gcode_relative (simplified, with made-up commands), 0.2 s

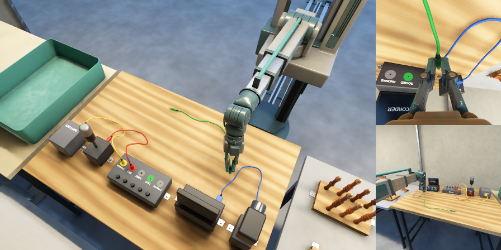R 772 -1 71, 38 18 -91, -44 90 0, 9. Base. Camera 1201 61 954, -49 -28 -83, -49 87 -1

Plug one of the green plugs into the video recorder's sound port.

G91 G1 X27.0 Y-17.1 Z-6.2 A0.1 B0.1 C-7.9 S0.0
